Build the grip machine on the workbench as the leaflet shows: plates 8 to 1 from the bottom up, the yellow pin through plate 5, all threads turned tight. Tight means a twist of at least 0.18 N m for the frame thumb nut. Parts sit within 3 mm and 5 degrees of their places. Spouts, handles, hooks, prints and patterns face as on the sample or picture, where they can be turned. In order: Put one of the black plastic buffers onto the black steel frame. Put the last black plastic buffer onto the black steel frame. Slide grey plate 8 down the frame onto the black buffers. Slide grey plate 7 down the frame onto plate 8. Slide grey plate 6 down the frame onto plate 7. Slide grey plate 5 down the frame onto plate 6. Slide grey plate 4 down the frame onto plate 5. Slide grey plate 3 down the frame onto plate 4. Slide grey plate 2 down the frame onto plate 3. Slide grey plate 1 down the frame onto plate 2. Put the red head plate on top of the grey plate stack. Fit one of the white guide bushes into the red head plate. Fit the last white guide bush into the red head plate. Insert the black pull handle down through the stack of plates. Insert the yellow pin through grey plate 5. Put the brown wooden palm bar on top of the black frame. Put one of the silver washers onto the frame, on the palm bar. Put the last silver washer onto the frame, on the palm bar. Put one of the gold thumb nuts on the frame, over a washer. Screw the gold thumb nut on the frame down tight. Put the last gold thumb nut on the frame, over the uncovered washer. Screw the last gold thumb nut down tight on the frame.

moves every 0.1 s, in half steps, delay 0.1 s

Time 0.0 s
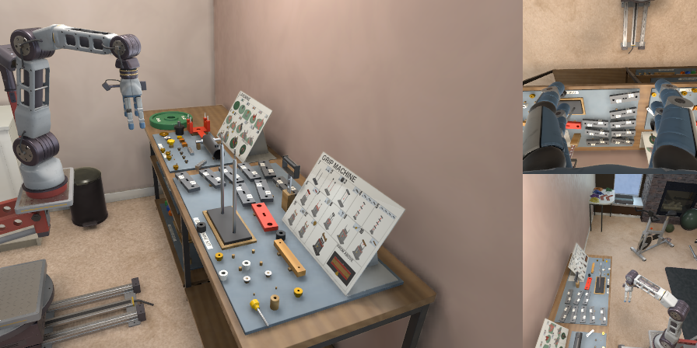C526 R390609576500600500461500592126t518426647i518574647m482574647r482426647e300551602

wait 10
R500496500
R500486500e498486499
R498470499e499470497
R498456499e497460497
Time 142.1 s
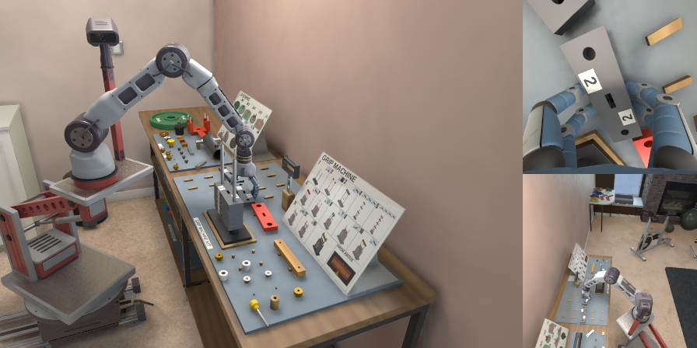C526 R490689589500600499600499492050t518462646i518528646m482541646r482475646e427557585

R501418496
R499398487
R495388474
R493386467
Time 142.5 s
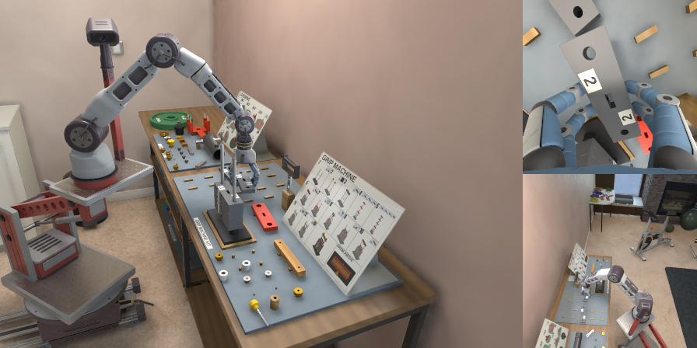C526 R490672587501600499600499491049t518462646i518528646m482541646r482475646e420549584

R492390465
R491388462
R491388462
R491390462
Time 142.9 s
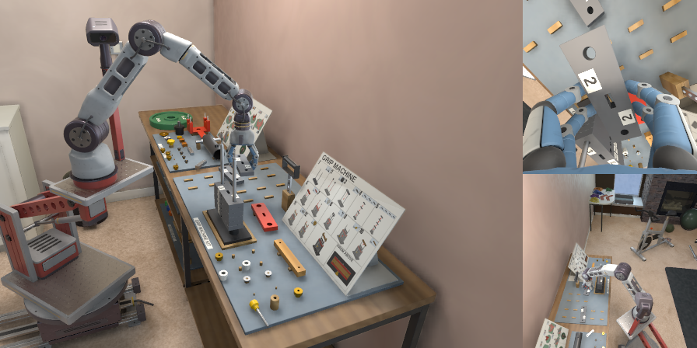C526 R488650580501600499600499491049t518462646i518527646m482541646r482475646e409539580

R493390463
R491388462
R491388462
R491390462500498500500
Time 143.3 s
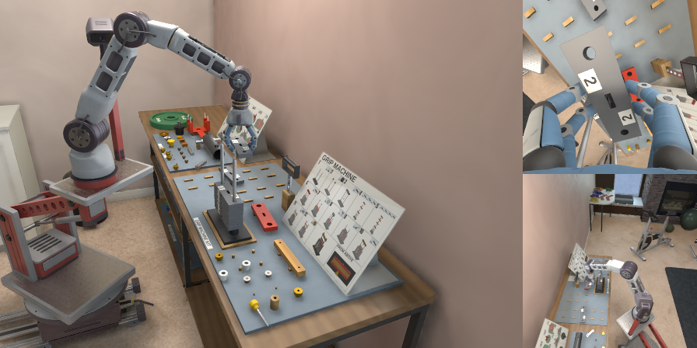C526 R486631573501600499600499491049t518462646i518528646m482541646r482475646e399533577

R492392460500496500500
R489396451500494500500
R485408439500492500500
R481436420500490500500
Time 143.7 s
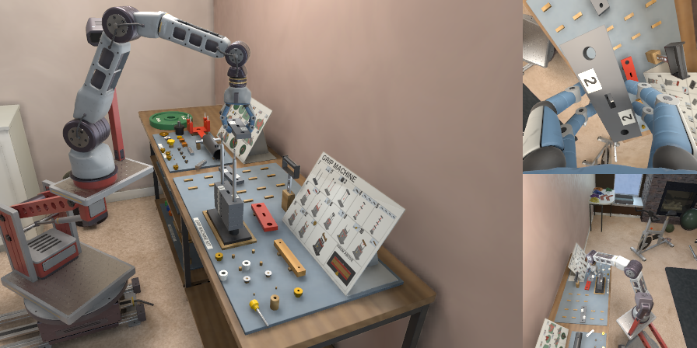C526 R484609564501600499600499494049t518462646i518528646m482541646r482475646e392529574

R479464404501488503500
R476484395501490503500
R478494402500492500500
R482510429498494499500
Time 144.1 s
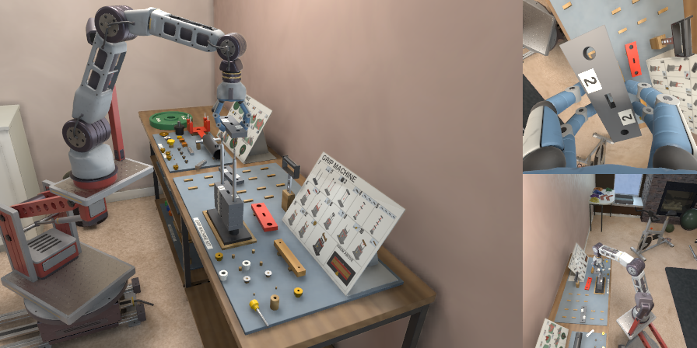C526 R479601542500600500600500502049t518462646i518527646m482541646r482475646e389528568

R490522460
R495516485500498500500
hold
hold
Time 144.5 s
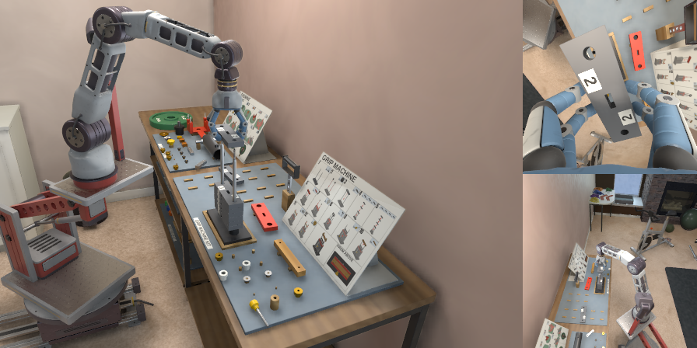C526 R477605534500600500600500505049t518462646i518528646m482541646r482475646e389529564

hold
R502504501500498500500
R502516501500496500500
R500528500
R498532499
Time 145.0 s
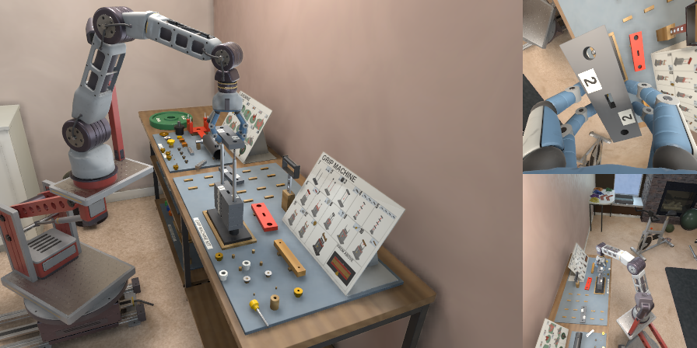C526 R478607534500600500600500506049t518462646i518528646m482541646r482475646e390529564

R500536500
R500538500
R500538500
R500540500
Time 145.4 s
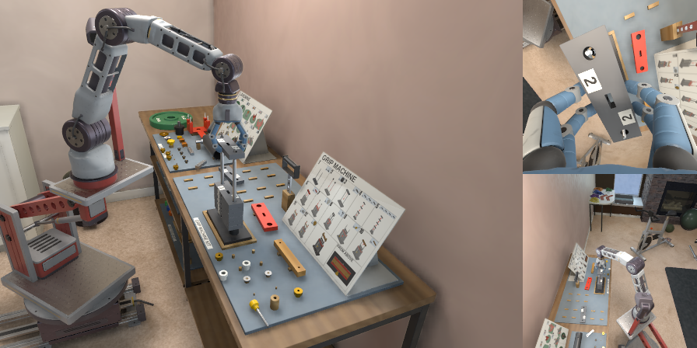C526 R478615534500600500600500507049t518462646i518528646m482541646r482475646e391530564

R500550500
R500562500
R500574500500498500500
R498580499
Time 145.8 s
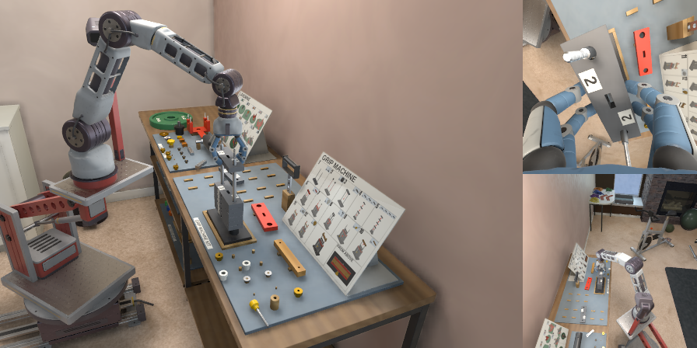C526 R478628534500600500600500507049t518463646i518528646m482540646r482475646e395532562

R498584499
R500582500
R500566500
R500548500
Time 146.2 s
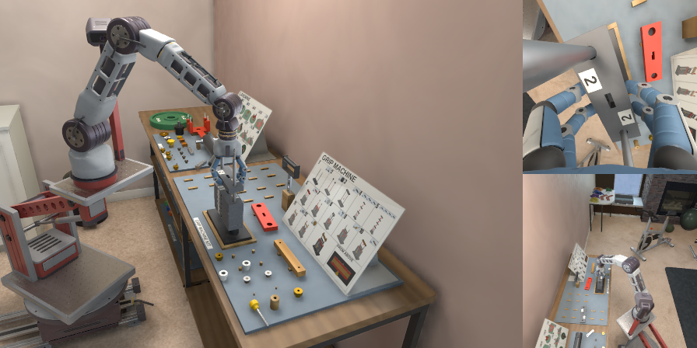C526 R478647534500600500600500507049t518463646i518528646m482540646r482475646e401536560

R498526499
R500516500
R500502500
hold
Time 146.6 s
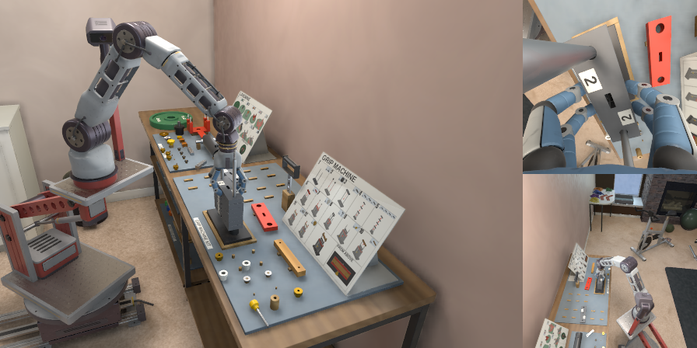C526 R478655534500600500600500507049t518463646i518528646m482540646r482475646e405539559

hold
R498500499t500520495i500469488m500471493r500528489
Rt500507499i500489498m500490499r500510498
Rt500499500i500500501m500500501r500500501
Ri500501500m500501500r500499500
Rt500499500
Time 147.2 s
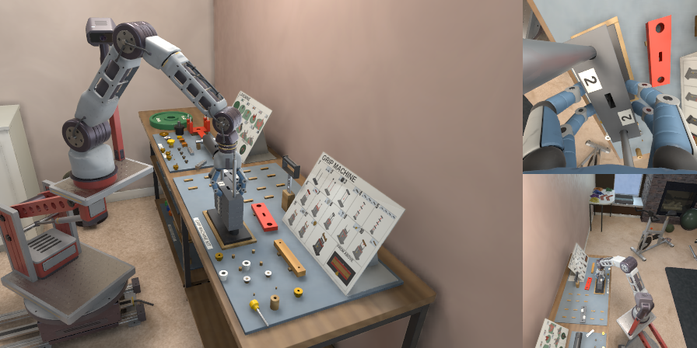C526 R478656534500600500600500508051t518462646i518529647m482541647r482474647e405539559

R499502502i500500499m500500499r500500499
Rt500498500i500502500m500502500r500498500
Rt500494500i500508500m500506500r500492500
Rt500494500i500512500r500486500
Rt500497500m500503500r500487500
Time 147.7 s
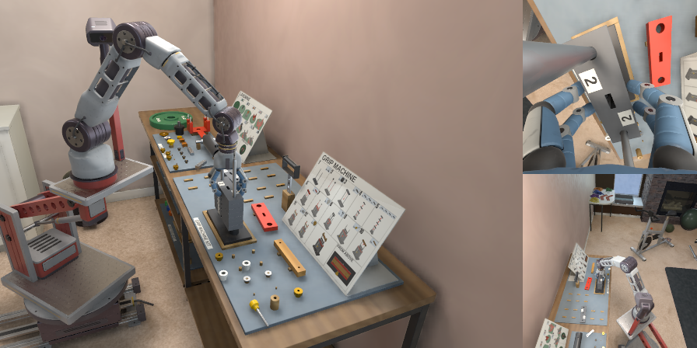C526 R478656534500600500600500508058t518458646i518532647m482544647r482471646e405539559

Rt500501500i500506500m500499500
hold
Rt500503500m500497500r500499500
Rm500497500
Rm500497500
R500496500m500497500
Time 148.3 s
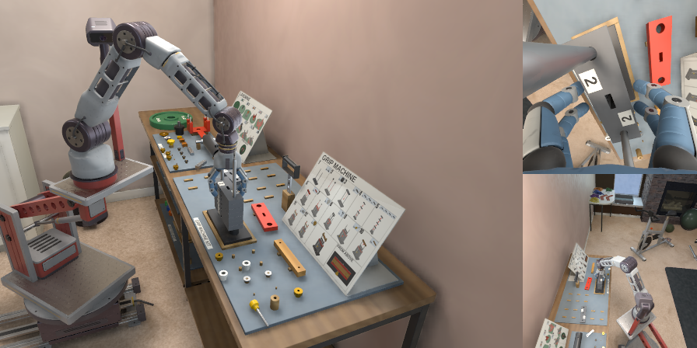C526 R478656534500600500600500508069t518457646i518542647m482545647r482458646e405539559

R500480500
R506460502
R530446511
R555444523t500498500i500502500m500501500r500498500
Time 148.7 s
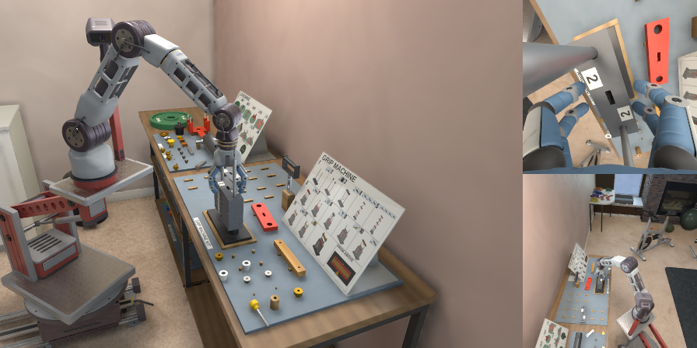C526 R478652534500600500600500507068t518458646i518542647m482543647r482458646e403538560

R579460534t500496500i500504500m500503500r500496500
R592482539
R591514548
R577536557
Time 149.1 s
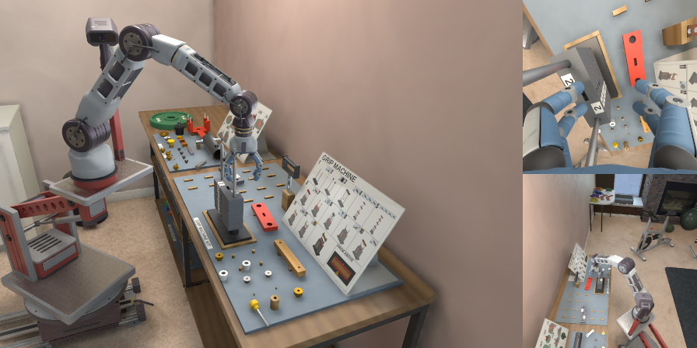C526 R493643541500600500600500507074t518455646i518545647m482544647r482455646e410542562

R544544575
R512540592
R483532601500498500500
R468530601500498500500
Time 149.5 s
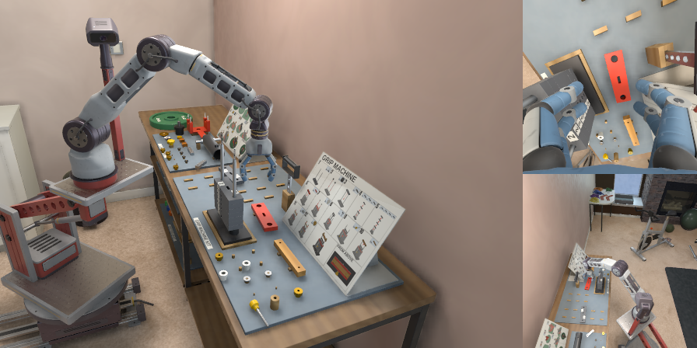C526 R503650553499600500600501507075t518454646i518545647m482545647r482455646e419549569

R461528601
R461528601
R460526600
R460526600500498500500
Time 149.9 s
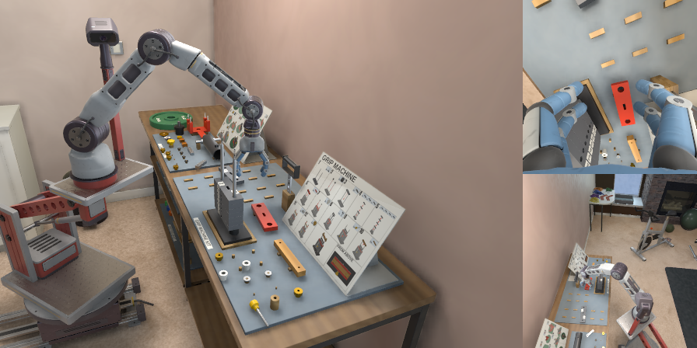C526 R496657577500600499600500508076t518454646i518545647m482545647r482455646e416545579

R460526598
R460526598
R460526600
R461526601502498501500
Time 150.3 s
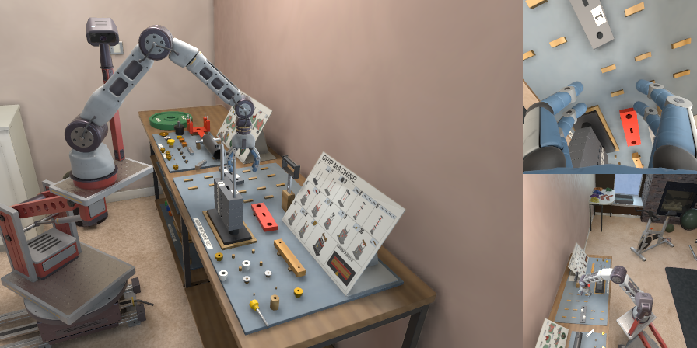C526 R488663598500600499600500509076t518454646i518545647m482545647r482455646e413543589

R461526601
R460526598
R461528596
R465530587
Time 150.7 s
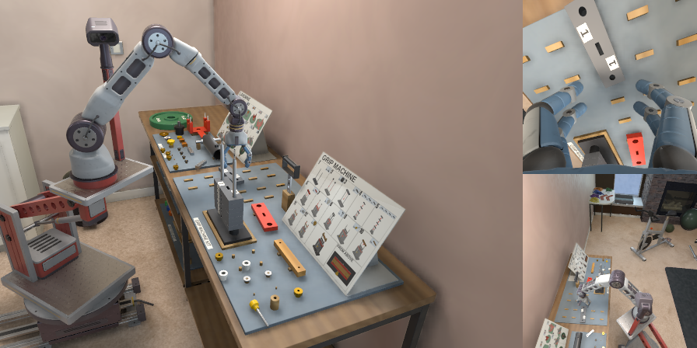C526 R480668619500600499599500510076t518454646i518545647m482545647r482455646e411544599

R476536562
R488540532
R496528511
hold
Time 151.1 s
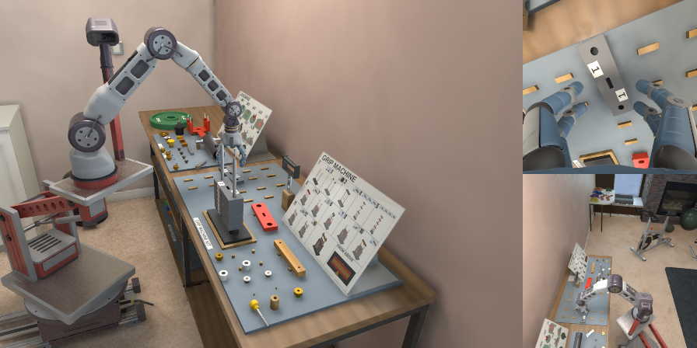C526 R474676632500600500599500510076t518454646i518545647m482545647r482455646e412547607

hold
R501500498500498500500
hold
hold
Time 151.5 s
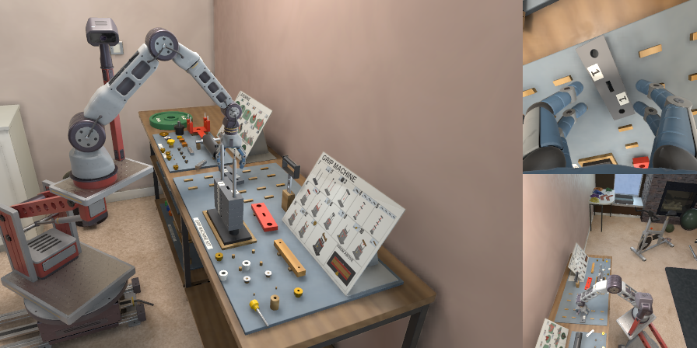C526 R474677633500600500599500511076t518454646i518545647m482545647r482455646e413547608

R500514500
R500528500
R500540500
R498542499
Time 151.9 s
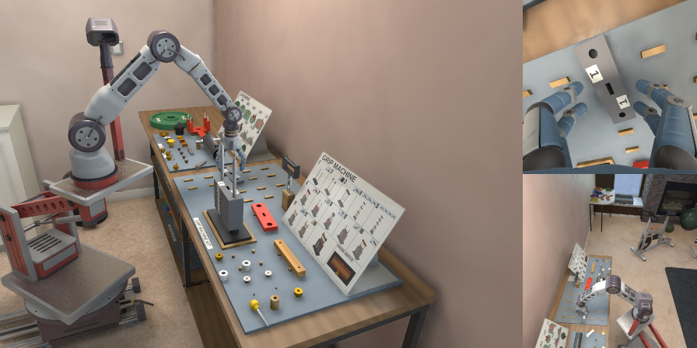C526 R474681633500600500599500511076t518454646i518545647m482545647r482455646e414549608

R498540499
R500530500
R500526500
R500522500
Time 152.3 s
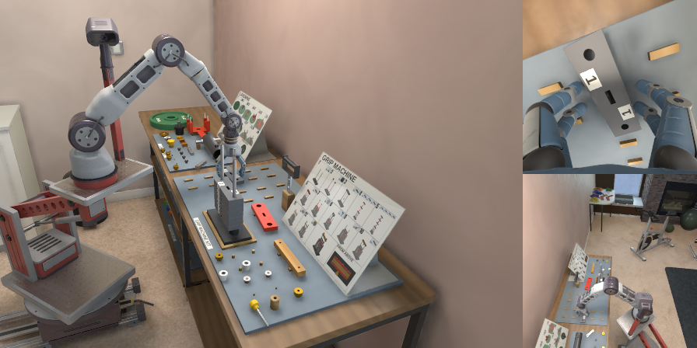C526 R474688633500600500599500511076t518454646i518545647m482545647r482455646e418553610

R500512500
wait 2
Rt500504500i500497500m500496500r500504500
Rt500505500i500495500m500495500r500505500
Rt500505500m500495500r500505500
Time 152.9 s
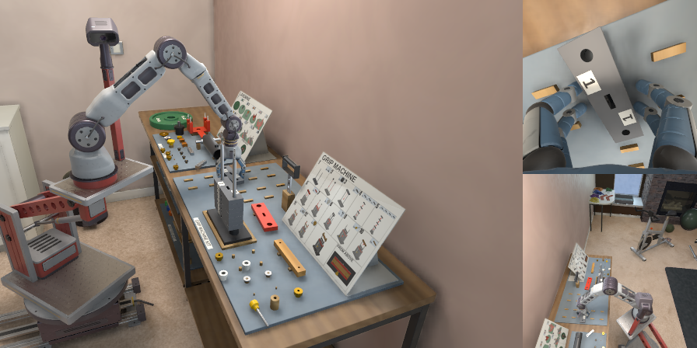C526 R474690633500600500599500511075t518455646i518545647m482545647r482455646e419555610

Rt500505500i500495500m500501500r500505500
Rt500500501i500495500m500501500r500505500
Ri500495500r500505500
Rt500499500i500495500r500505500
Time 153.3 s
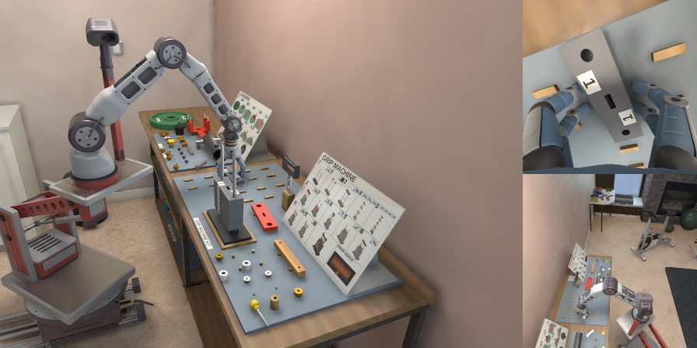C526 R474690633500600500599500511065t518458647i518539647m482544647r482461646e419555610

Ri500495500r500505500
Ri500495500r500505500
Ri500495500r500505500
Ri500495500r500505500
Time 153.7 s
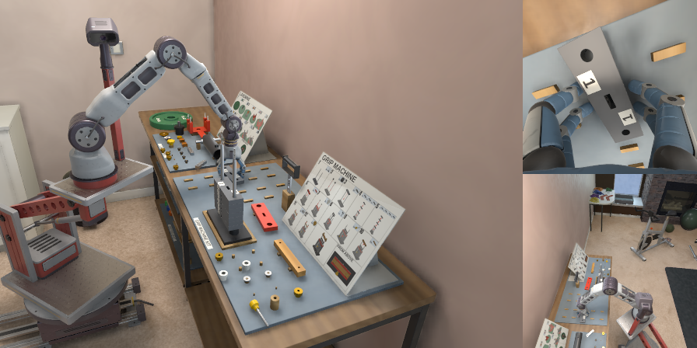C526 R474690633500600500599500511061t518457647i518534647m482544647r482466646e419555610

Ri500495500r500505500
Ri500495500r500505500
Ri500495500r500505500
Ri500499500r500505500
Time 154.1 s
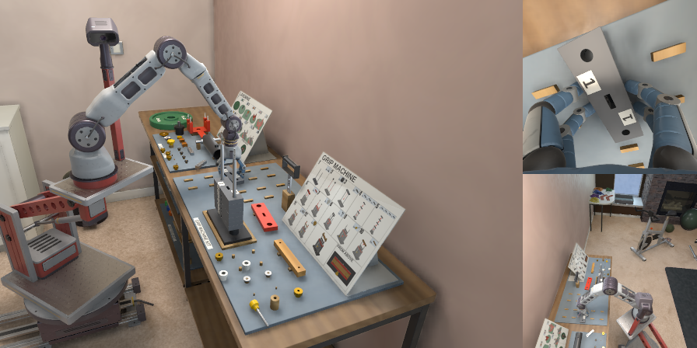C526 R474690633500600500599500511056t518457647i518529647m482544647r482471646e419555610

Rt500506500i500492498m500491500r500507499
Rt500518497i500476492m500475496r500522492
Rt500528494i500463484m500461490r500535484
Rt500529493i500461482m500458488r500538482
Rm500460489
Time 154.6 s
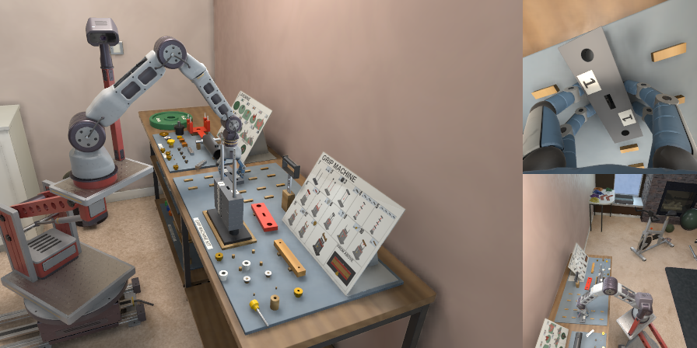C526 R474691633500600500599500511050t518461646i518527646m482541646r482475646e419555610

hold
Rr500538482
hold
R500488500
R500470500
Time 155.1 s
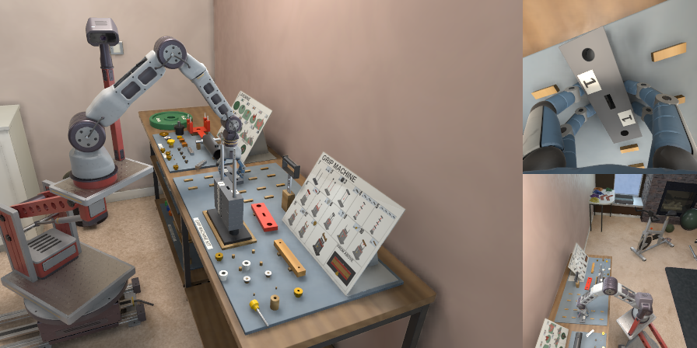C526 R474691633500600500599500511050t518461646i518527646m482540646r482475646e419555610

R501444498
R502424494
R502408479
R503404458
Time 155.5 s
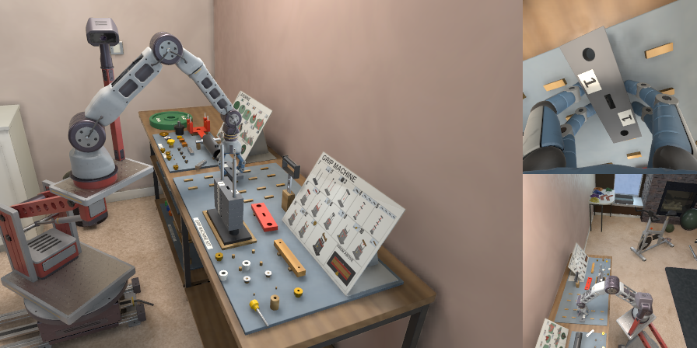C526 R474682632500600500599500511050t518461646i518527646m482540646r482475646e415550608

R502404439500502500500
R504410429
R503410426500502500500
R503410424
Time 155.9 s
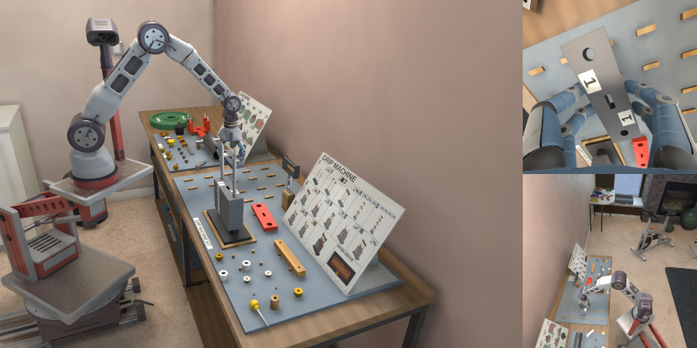C526 R474664621500600500599500510050t518461646i518527646m482540646r482475646e406540599

R503410424
R503410424500502500500
R503412426
R503410424
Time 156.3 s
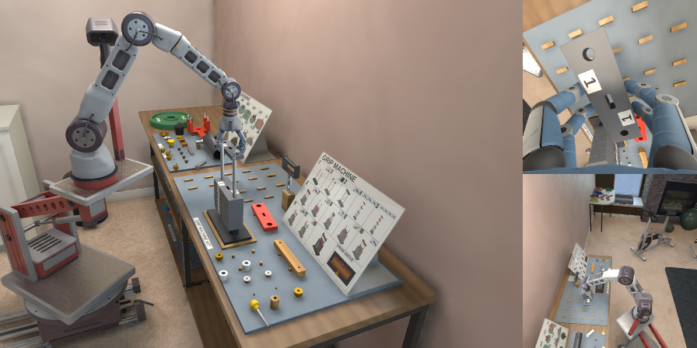C526 R475646605500600500600500509050t518462646i518527646m482540646r482475646e397532590

R503410424498502499500
R503410424
R505410425
R503412424
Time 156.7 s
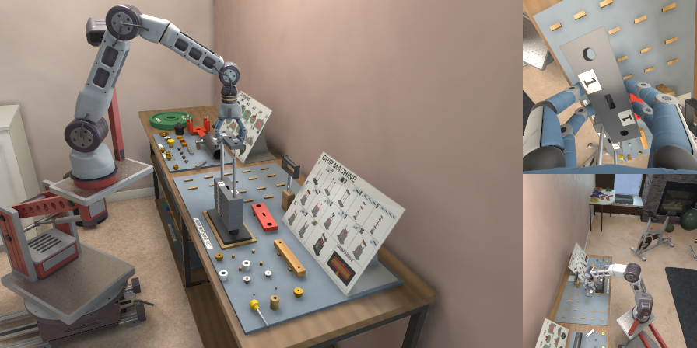C526 R475631591500600500600500508049t518462646i518527646m482540646r482475646e389528583

R503412424500502500500
R503412424
R505414420
R503422413
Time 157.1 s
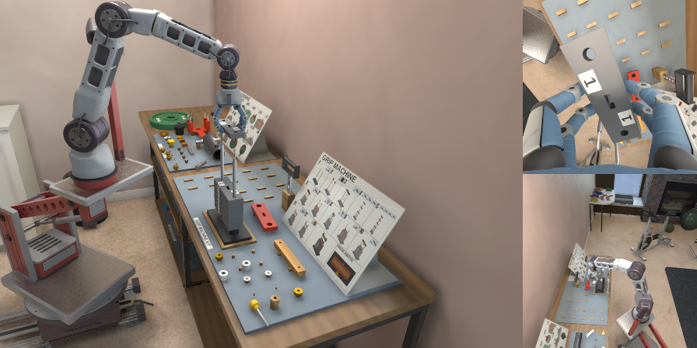C526 R476611573500600500600500507049t518462646i518527646m482540646r482475646e385526577

R504438405499502502500
R504456399
R506480395498502499500
R504500394498502499500
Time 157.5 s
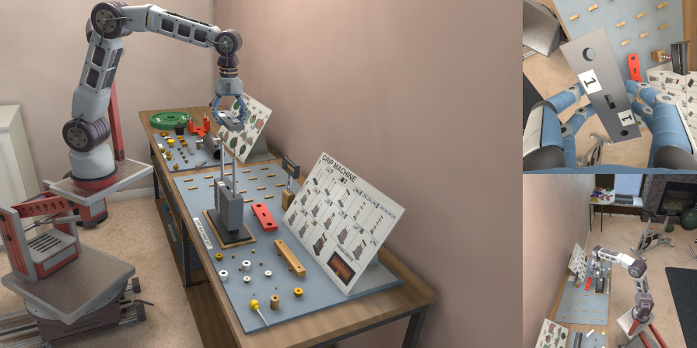C526 R477599553499600500600501506049t518462646i518527646m482540646r482475646e385526571

R503516413
R502530445
R500524477
R500510494
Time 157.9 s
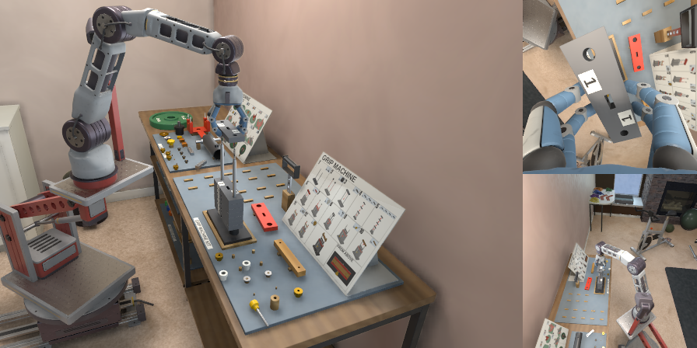C526 R478603536500600500600500505049t518462646i518527646m482540646r482475646e389528565

R500498500
hold
hold
R497502501
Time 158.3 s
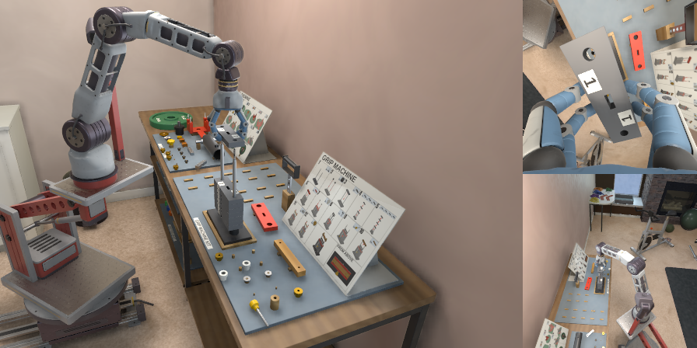C526 R478605535500600500600500505049t518462646i518527646m482540646r482475646e390529564

R497512501500498500500
R497524501500496500500
R500530500
R500534500
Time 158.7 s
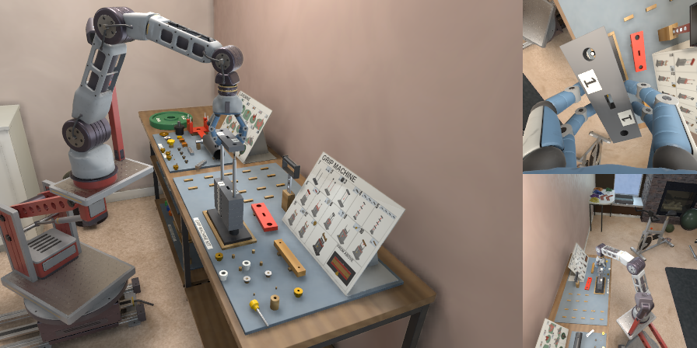C526 R477610535500600500600501507049t518462646i518527646m482540646r482475646e390529564

R500534500
R499536502
R499538502
R500544500
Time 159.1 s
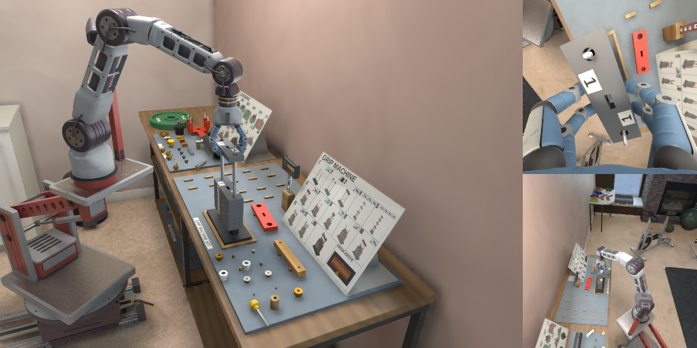C526 R478619535500600500600500507049t518462646i518527646m482540646r482475646e392530564

R498552499
R498564499
R500574500
R500578500
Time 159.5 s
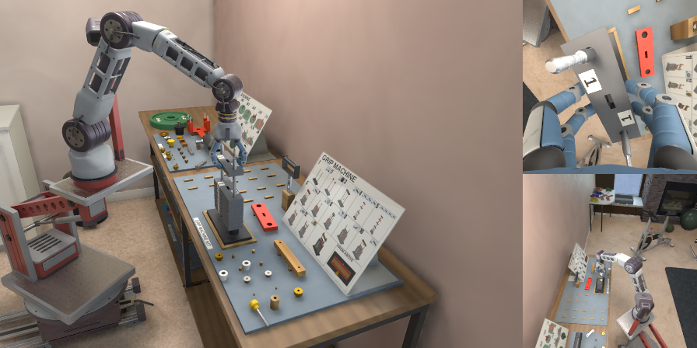C526 R478632535500600500600500507049t518462646i518527646m482539646r482475646e395532563

R500574500
R497558501
R500542500
R500522500
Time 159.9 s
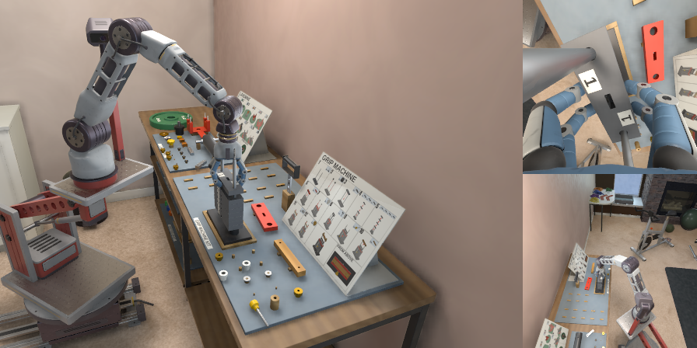C526 R478648535499600500600501507049t518462646i518527646m482539646r482474646e401536560

R500514500
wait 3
R500502500t500520496i500470489m500471493r500529489
Rt500507499i500489498m500490499r500511498
Rt500499500i500500501m500500501r500500501
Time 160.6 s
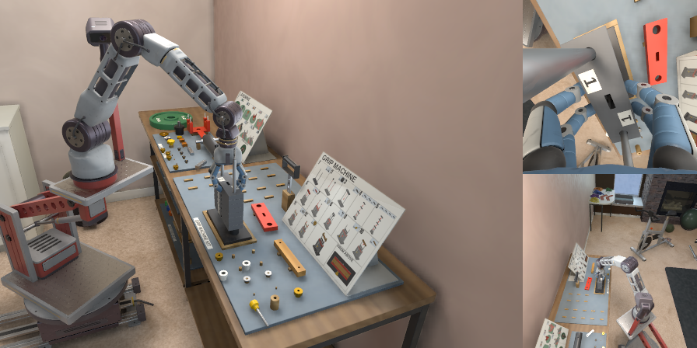C526 R478651535500600500600500507051t518461646i518528647m482540647r482474647e403537560

Ri500501500m500501500r500499500
Rt500499500
R497502501i500500499m500500499r500500499
Rt500498500i500502500m500502500r500498500
Rt500494500i500508500m500506500r500492500
R500500500i500513499m500506500r500488500
Rt500497500m500503500r500488500
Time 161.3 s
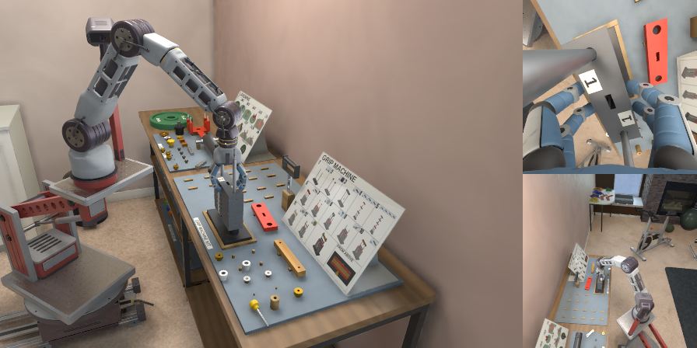C526 R478652535500600500600500507058t518458647i518532647m482544647r482470647e403537560

Rt500501500i500507500m500499500
Rt500503500i500502500
Rt500503500m500497500
Rm500497500
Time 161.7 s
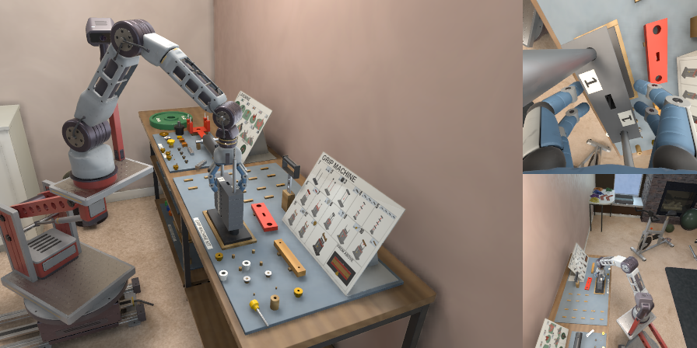C526 R478652535500600500600500507070t518457647i518542646m482546647r482459647e403537560

Rm500497500
R500496500t500501500m500497500
R500480500m500498500
R506458502
R529444513
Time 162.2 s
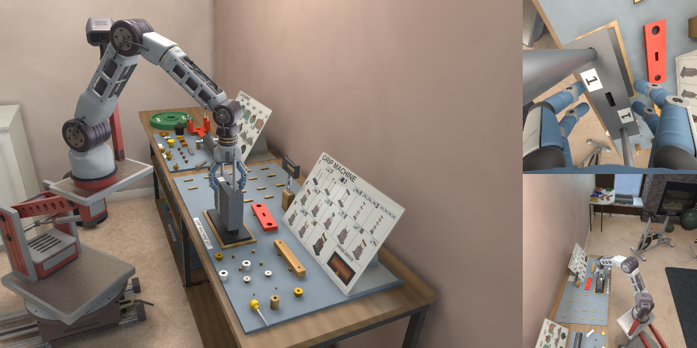C526 R478649535500600500600500507069t518458647i518542646m482543647r482459647e402537560

R555438523t500498500i500502500m500501500r500498500
R560430521500504500500t500496500i500503500m500503500r500496500
R544420508500508500500
R509412488500512500500t500498500m500503500
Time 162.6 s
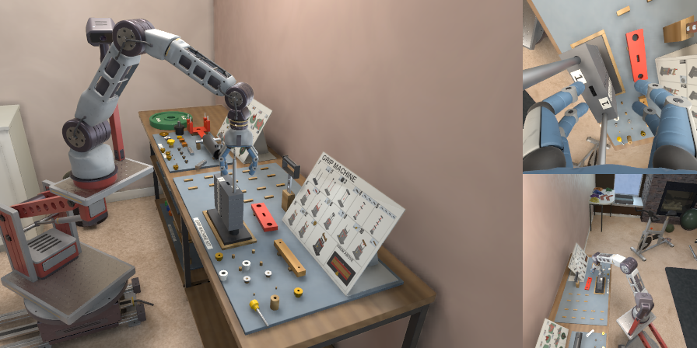C526 R486637538500600499600500506071t518456647i518543646m482543647r482457647e403537562

R477406472500516500500
R457402462501518498500i500501500
R453404461500518500500
R452406458500518500500
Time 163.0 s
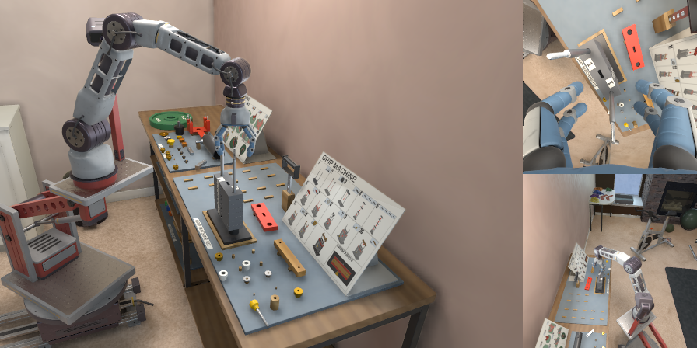C526 R483615533500600500600500494075t518454647i518545646m482546647r482455647e397533562

R449412455502520501500
R438424449502520501500
R431440439499518502500
R422458434499518502500
